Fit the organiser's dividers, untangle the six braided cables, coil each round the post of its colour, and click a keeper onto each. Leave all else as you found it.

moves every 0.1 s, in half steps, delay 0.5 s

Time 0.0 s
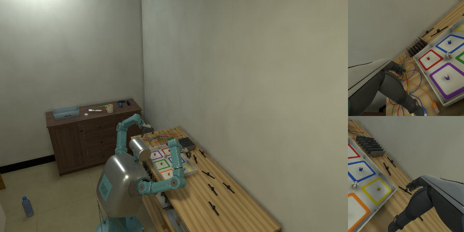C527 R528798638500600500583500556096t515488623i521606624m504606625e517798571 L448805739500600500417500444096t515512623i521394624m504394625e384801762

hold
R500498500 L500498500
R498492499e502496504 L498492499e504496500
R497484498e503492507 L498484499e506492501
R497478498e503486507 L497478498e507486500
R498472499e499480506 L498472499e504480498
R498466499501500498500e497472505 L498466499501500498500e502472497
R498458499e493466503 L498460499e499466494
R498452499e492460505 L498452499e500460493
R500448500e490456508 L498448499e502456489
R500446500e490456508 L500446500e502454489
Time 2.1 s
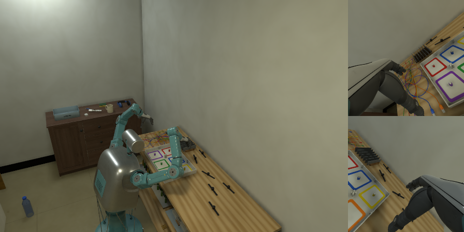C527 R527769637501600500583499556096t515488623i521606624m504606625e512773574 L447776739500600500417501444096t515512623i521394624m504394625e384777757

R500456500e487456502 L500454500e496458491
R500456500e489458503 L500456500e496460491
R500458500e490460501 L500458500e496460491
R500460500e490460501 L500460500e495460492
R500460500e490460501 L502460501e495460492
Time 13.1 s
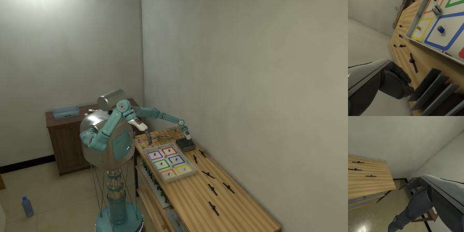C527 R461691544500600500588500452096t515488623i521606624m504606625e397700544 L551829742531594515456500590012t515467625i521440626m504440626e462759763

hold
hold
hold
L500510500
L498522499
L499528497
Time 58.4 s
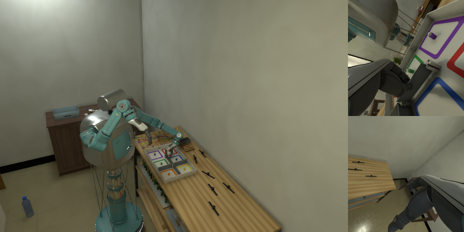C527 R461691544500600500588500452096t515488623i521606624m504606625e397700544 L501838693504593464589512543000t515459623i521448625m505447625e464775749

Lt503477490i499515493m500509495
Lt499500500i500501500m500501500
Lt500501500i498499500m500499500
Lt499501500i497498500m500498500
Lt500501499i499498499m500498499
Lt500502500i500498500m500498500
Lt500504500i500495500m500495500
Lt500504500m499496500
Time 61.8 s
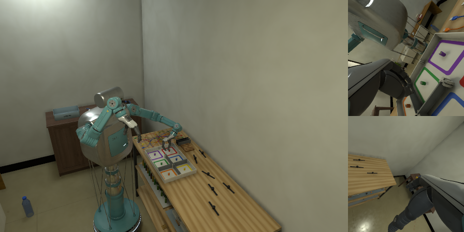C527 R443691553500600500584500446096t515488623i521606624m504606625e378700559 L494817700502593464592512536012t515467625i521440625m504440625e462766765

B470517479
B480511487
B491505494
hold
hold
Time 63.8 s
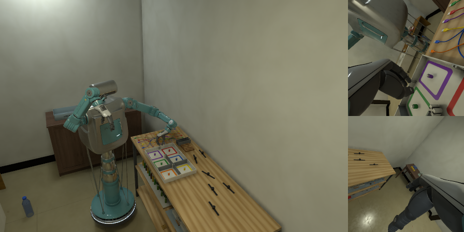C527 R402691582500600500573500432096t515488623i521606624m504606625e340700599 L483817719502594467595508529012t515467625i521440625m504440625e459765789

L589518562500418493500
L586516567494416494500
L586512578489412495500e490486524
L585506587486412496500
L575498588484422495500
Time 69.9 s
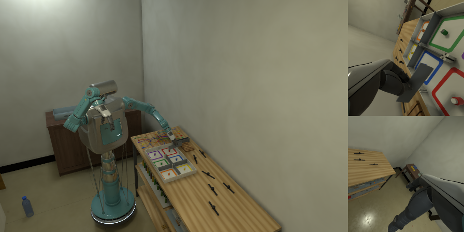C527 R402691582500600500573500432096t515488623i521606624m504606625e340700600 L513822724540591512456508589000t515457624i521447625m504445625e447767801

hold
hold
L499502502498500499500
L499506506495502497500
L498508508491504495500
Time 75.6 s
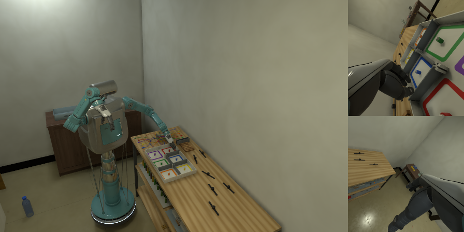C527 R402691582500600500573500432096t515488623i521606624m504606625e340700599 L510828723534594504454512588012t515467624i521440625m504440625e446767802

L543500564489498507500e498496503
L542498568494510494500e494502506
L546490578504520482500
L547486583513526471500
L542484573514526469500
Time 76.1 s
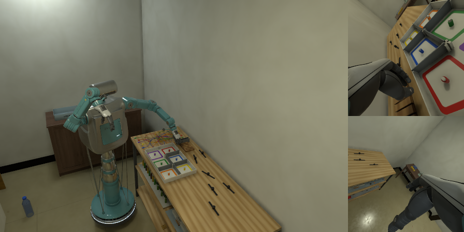C527 R402691582500600500573500432096t515488623i521606624m504606625e340700599 L522828746506599513438494578012t515467624i521440625m504440625e453756803

L530492554513522475500
L519506530508514484500
L509520512505506491500
L503526502
L500526500
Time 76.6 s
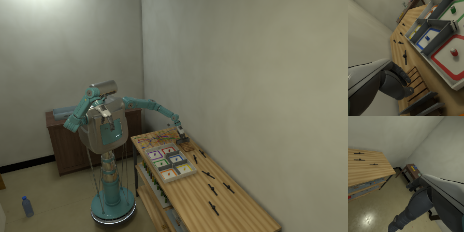C527 R402691582500600500573500432096t515488623i521606624m504606625e340700599 L534826765520597513449499586012t515467624i521440625m504440625e451755805

L500520500
L498514499
L500506500
L500502500
hold
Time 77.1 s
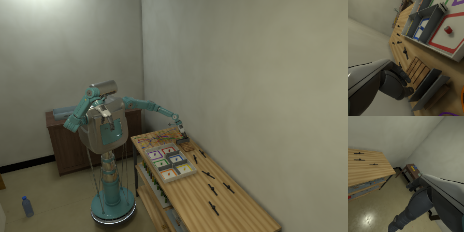C527 R402691582500600500573500432096t515488623i521606624m504606625e340700599 L537828771531594515456500590012t515467624i521440625m504440625e450759804

hold
L500512500
L501522498
L501526498500498500500
L501522498
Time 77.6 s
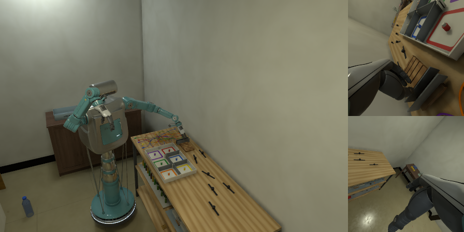C527 R402691582500600500573500432096t515488623i521606624m504606625e340700600 L537832771531594515456500590012t515467624i521440625m504440625e450761803

L498520499
L498516499
L499510502
hold
hold
Lt500499500i500502500m500503500
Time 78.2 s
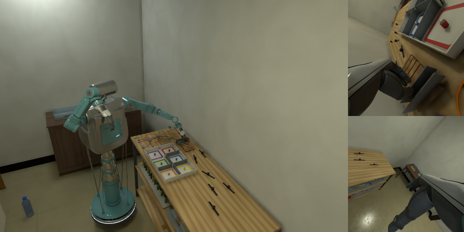C527 R402691582500600500573500432096t515488623i521606624m504606625e340700600 L537836771531594516455500589012t515467624i521440625m504440625e450765800

Lt500496500i500504500m500505500
Li500504500m500505500
Lt500496500i500505500m500505500
Lt500497500i500505500m500505500
Lt500497500i500505500m500505500
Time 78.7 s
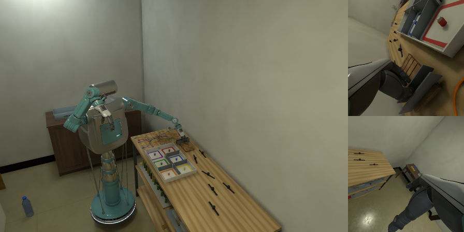C527 R402691582500600500573500432096t515488623i521606624m504606625e340700600 L537838771531594516455500589012t515467624i521440625m504440625e449766799

Lt501493498i500505498m500503498
Lt503475489i499515492m501508495
Lt506460476i498524485m501513491
Lt507457472i498527483m501515491
Li498528483m500516491
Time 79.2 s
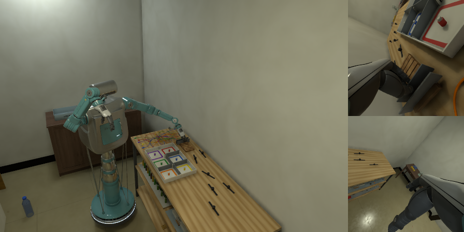C527 R402691582500600500573500432096t515488623i521606624m504606625e340700600 L537838771531594516455500590002t515463624i521446626m504446626e449766799

Lt506459473
hold
hold
L500482500
L500462500
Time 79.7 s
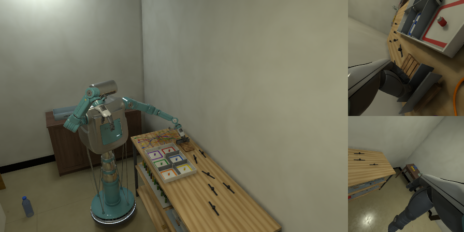C527 R402691582500600500573500432096t515488623i521606624m504606625e340700600 L537838771531594516455500590000t516460623i521449624m507448625e449766799

L498442499
L494430494
L480434479498500499500e500432538
L462448458e497430536
L438470433498500496500e491448530
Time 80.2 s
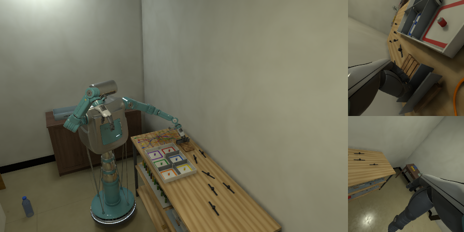C527 R402691582500600500573500432096t515488623i521606624m504606625e340700599 L537837770531594516456500590000t515459623i521449624m503448625e449766800

L421486414e478484524
L407498403497502498500e466528517
L403500398496500495500e461562506
L402502395496500495500e459580494
L402502395496500495500e464586478
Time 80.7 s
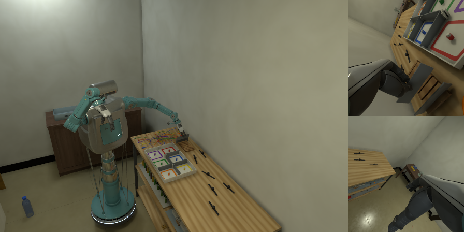C527 R402691583500600500573500432096t515488623i521606624m504606625e340700600 L533822766531594515455500589000t515459623i521448625m503448625e449751809

L402502395497500493500
L404502396
L404502396498500496500
L406502397496500495500
L416508408496500495500
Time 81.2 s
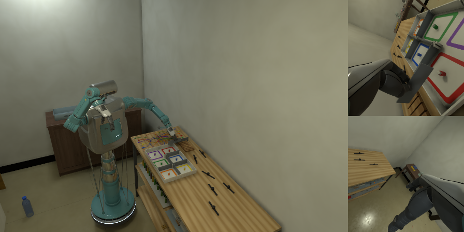C527 R402691583500600500573500432096t515488623i521606624m504606625e340700600 L508821739536593513456504590000t515459623i521448625m503448625e439763810

L429514424498502496500
L451518446499502497500t507460474m502517490
L471520468
L485518486
L495512497
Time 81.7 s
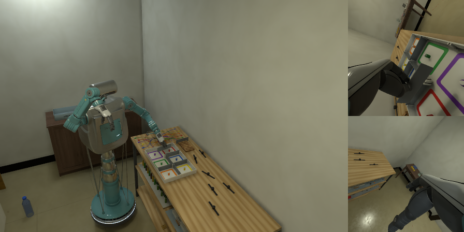C527 R402691582500600500573500432096t515488623i521606624m504606625e340700599 L486821714539591512455508589000t515459623i521448625m503448625e433782798

L500508500
hold
hold
hold
L501502503498502499500
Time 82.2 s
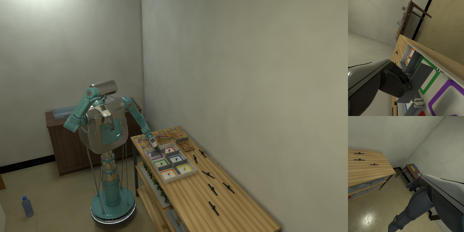C527 R402691582500600500573500432096t515488623i521606624m504606625e340700599 L475825701542590511456510589000t515459623i521448625m504448625e427792787

L500506504498504496500
L500512504496506495500
L499512502
L499510502
L498508503
L497508505
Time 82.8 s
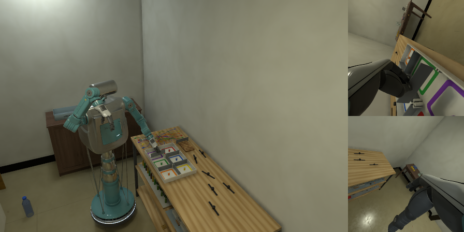C527 R402691582500600500573500432096t515488623i521606624m504606625e340700599 L475826701542590510457510590000t515459623i521448625m504448625e426792788

L496508502499500502500
L497508501498500503500
L498508499499500506500
L503508499499500506500
L502506497
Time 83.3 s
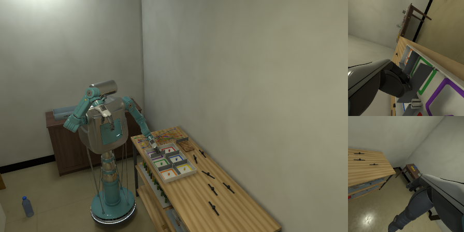C527 R402691582500600500573500432096t515488623i521606624m504606625e340700599 L475829702544589507459513590000t515459623i521448625m504448625e425792790

L503504495498500503500
L504506498
L504508500498500503500
L504510505497500505500
L504506505497500505500
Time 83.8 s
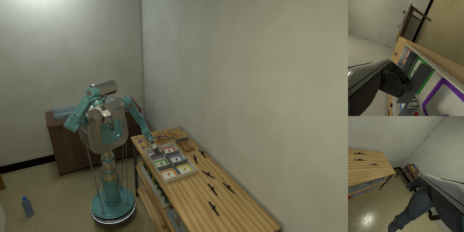C527 R402691582500600500573500432096t515488623i521606624m504606625e340700599 L474831702541591506459512590000t515459623i521448625m504448625e425791790

hold
hold
hold
L500512500
L499524502
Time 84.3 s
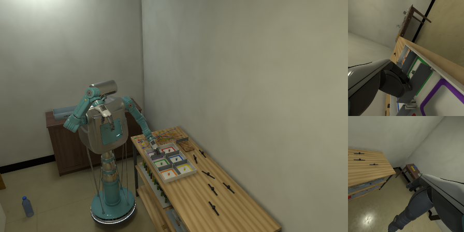C527 R402691582500600500573500432096t515488623i521606624m504606625e340700599 L475833702538592504459513590000t515459623i521448625m504448625e425791791

L499530502
L500526500
L500520500m501518489
L500510500
L500506500
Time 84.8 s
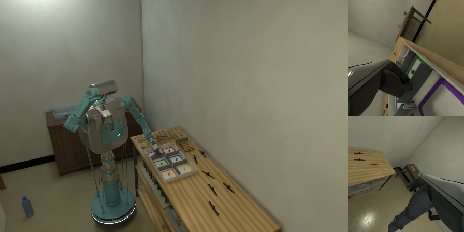C527 R402691582500600500573500432096t515488623i521606624m504606625e340700599 L475835702537593504458513590000t515459623i521448625m504448625e425791791

hold
hold
L500500500
L500500500500500500500
hold
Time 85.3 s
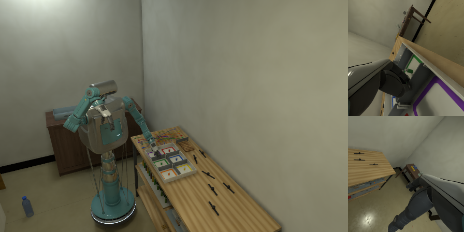C527 R402691583500600500573500432096t515488623i521606624m504606625e340700599 L475839702537593504458513590000t515459623i521448625m504448625e424792790

hold
Lt506465479i498524486m501515490
L500502500t502484494i499511496m500507497
Lt500501500i500499500m501500500
L500504500t500501500i500499500m501499500
Lt500501500i500498500m500498500
Lt500501500i500498500m500498500
Lt500504500i500496500m500495500
Lt500505500i500495500m500494500
Lm500496500
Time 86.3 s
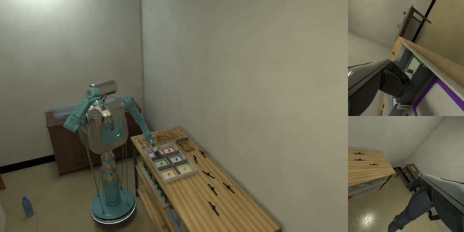C527 R402691582500600500573500432096t515488623i521606624m504606625e340700599 L475839702538593504459513590000t515461624i521447625m504447626e424792790

Lt500502501
Li500499500
L500494500
L500488500i500499500
L502476501
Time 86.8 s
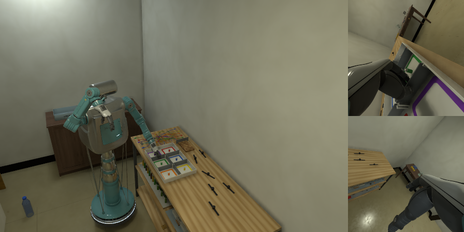C527 R402691582500600500573500432096t515488623i521606624m504606625e340700599 L475840702537593504459513590010t515466624i521442625m504441625e423792790

L502462501
L500454500
L500454500501500503500
L508466510505498503500
L521482523509496505500
L544496546514494511500
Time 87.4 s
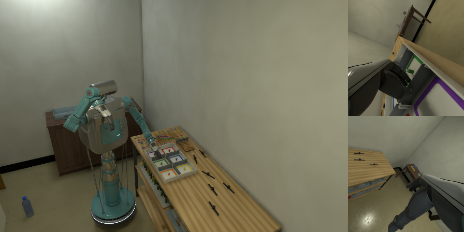C527 R402691582500600500573500432096t515488623i521606624m504606625e340700599 L475837702537593504458513590012t515467625i521440625m504440625e424791791

L566502569520492517500
L587504591524488522500
L599502606524486526500
L597496609517490527500
L585490602509494524500
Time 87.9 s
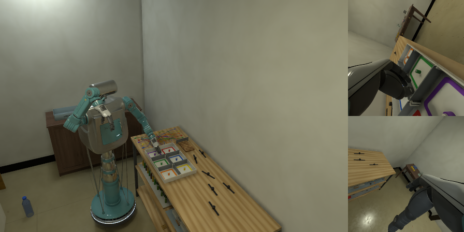C527 R402691582500600500573500432096t515488623i521606624m504606625e340700599 L477828704535593507457510590012t515467625i521440625m504440625e429788792

L572488589499496521500
L566490580492498516500e511460521
L566492580488500509500e501474517
L569496587487500502500
L573496594490502489500
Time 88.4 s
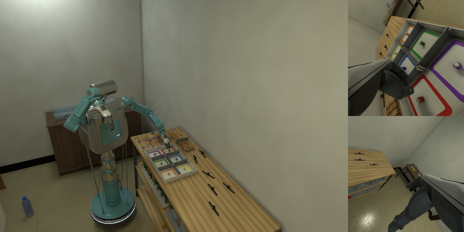C527 R402691582500600500573500432096t515488623i521606624m504606625e340700599 L500828731513595527450483585012t515467625i521440625m504440625e446768801

L578496602493506477500
L572496596497510470500
L563496585500510469500
L545500561500508474500
L530506539500504481500
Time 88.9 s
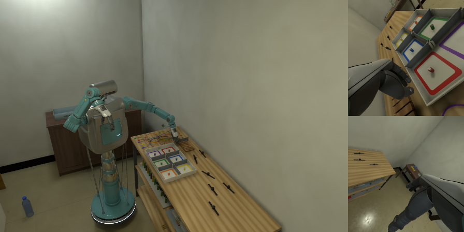C527 R402691582500600500573500432096t515488623i521606624m504606625e340700599 L515826751503598520451484586012t515467625i521440625m504440625e447762805

L514516520502502489500
L505524508
L500528500
L501524498
L500516500
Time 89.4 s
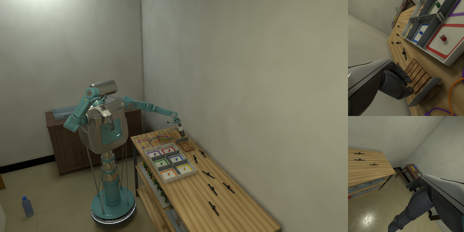C527 R402691583500600500573500432096t515488623i521606624m504606625e340700599 L533825775528595515455499589012t515467625i521440625m504440625e444765806

L500510500
L500506500
hold
hold
hold
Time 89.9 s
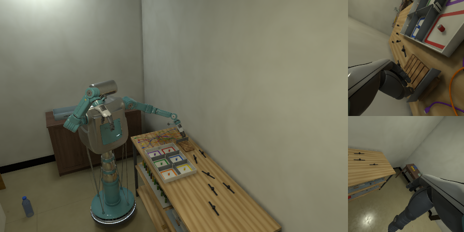C527 R402691582500600500573500432096t515488623i521606624m504606625e340700599 L534830776531594515456500590012t515467625i521440625m504440625e444767804

L498512499
L498522499
L498526499
L500522500
L500520500
L500516500
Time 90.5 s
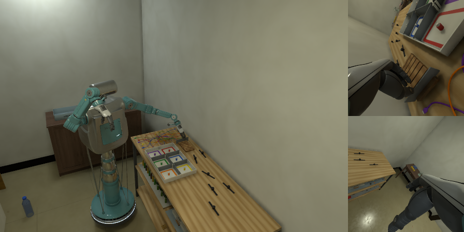C527 R402691582500600500573500432096t515488623i521606624m504606625e340700599 L535832776531594515455500590012t515467625i521440625m504440625e444768803

L500510500
hold
hold
Lt500496500i500502500m500503500
Lt500494500i500504500m500505500
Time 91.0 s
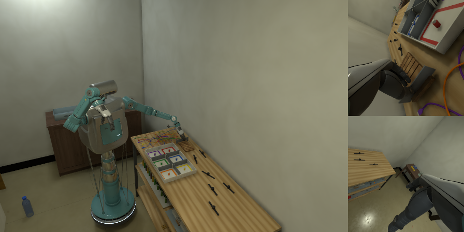C527 R402691582500600500573500432096t515488623i521606624m504606625e340700599 L534837776531594515456500590012t515467625i521440625m504440625e444771800

Li500504500m500505500
Lt500494500i500504500m500505500
Lt500495500i500504500m500505500
Lt500500499i500505500m500501499
Lt500498499m500502499
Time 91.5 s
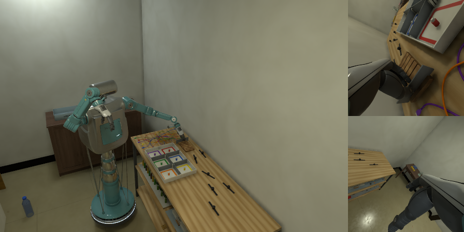C527 R402691582500600500573500432096t515488623i521606624m504606625e340700599 L534838776531594515455500590011t515466625i521440625m505441625e444772800

Lt502479492i499510495m500507496
Lt505462481i498520489m500513494
Lt508452469i498527482m501517490
Lt508454470m502518490
hold
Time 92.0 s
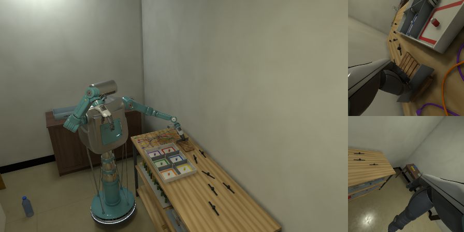C527 R402691582500600500573500432096t515488623i521606624m504606625e340700599 L534838776531594515456500590001t515462625i521446626m504446626e444772800

Li498528483
Lm502518489
hold
hold
L500482500
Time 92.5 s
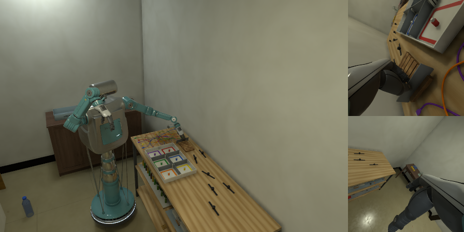C527 R402691583500600500573500432096t515488623i521606624m504606625e340700599 L534838776530594515456500590000t514458624i521448624m503446626e444772800

L500464500
L498442499
L496432495498504499500
L487434487498512499500
L473448479497522501500
L458468465497536501500
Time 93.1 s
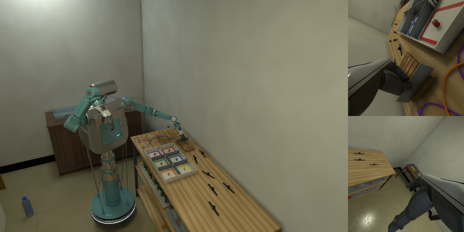C527 R402691582500600500573500432096t515488623i521606624m504606625e340700599 L534835776531594515456500590000t514458624i521447625m504446626e444770802

L445484452497548498500
L436496444495554497500
L432500442494558499500
L432502442494560499500e497506498
L432502439494562499500
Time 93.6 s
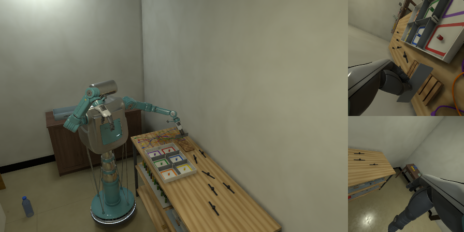C527 R402691582500600500573500432096t515488623i521606624m504606625e340700599 L529821772533594509470501595000t514458624i521447625m504446626e441764808

L432502439496562500500
L432502439496560500500
L433502440494560499500
L433502440494560499500
L433504440494560499500
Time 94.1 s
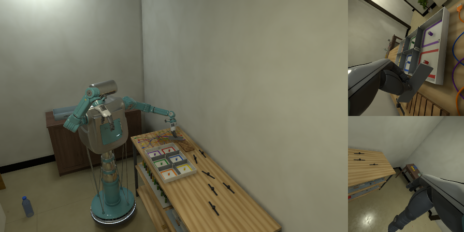C527 R402691582500600500573500432096t515488623i521606624m504606625e340700599 L514820757535593489516505599000t515458624i521447625m504446626e438767808

L436504440496558500500
L445510448496552500500
L455514458497542498500
L468520471498530499500
L479520480497518501500
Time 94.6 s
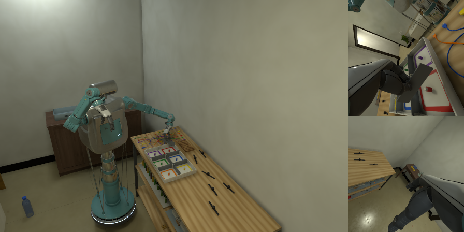C527 R402691582500600500573500432096t515488623i521606624m504606625e340700599 L496821740525592468565509576000t515458624i521447625m504446626e441769805

L491516492
L497510498
L500506500
hold
hold
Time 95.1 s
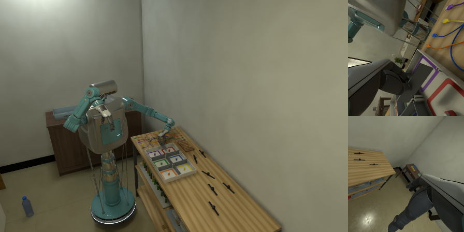C527 R402691582500600500573500432096t515488623i521606624m504606625e340700599 L484824729512590459589509546000t515458624i521447625m504446626e446772798

hold
L502502501499502502500
L502506504496504502500
L501510506495506504500
L500512504t508456471m501519489
L502510501
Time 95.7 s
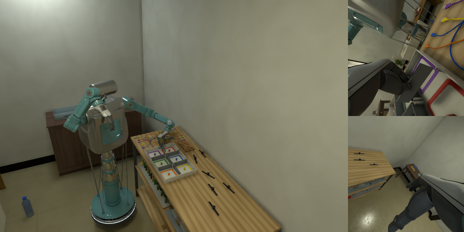C527 R402691582500600500573500432096t515488623i521606624m504606625e340700599 L483826728511590458589510544000t515458624i521447625m504446626e446773796

L503508502
L504506505
L501508506502500501500
L501508503503500502500
L500508500506500501500
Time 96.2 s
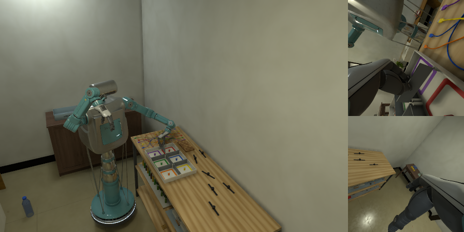C527 R402691582500600500573500432096t515488623i521606624m504606625e340700599 L483828729507589455590513541000t515458624i521447625m504446626e446774795

L498508499506500501500
L497506498505500503500
L495506497503500502500
L498506496503500502500
L500508496503500502500
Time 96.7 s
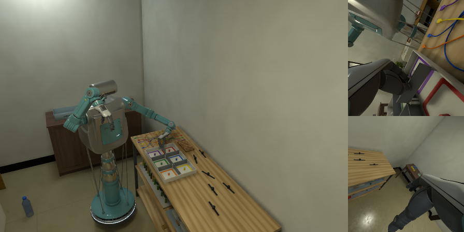C527 R402691582500600500573500432096t515488623i521606624m504606625e340700599 L484830729507590456590513541000t515458624i521447625m504447626e447775794

L503510495505500503500
L503508495
L504502498503500502500
hold
hold
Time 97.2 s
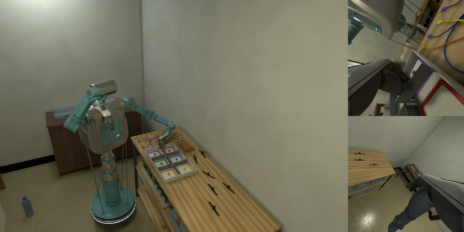C527 R402691583500600500573500432096t515488623i521606624m504606625e340700599 L483832729505591460590513542000t515458624i521447625m504447625e448775792

hold
L500512500
L500524500
L500530500
L500526500
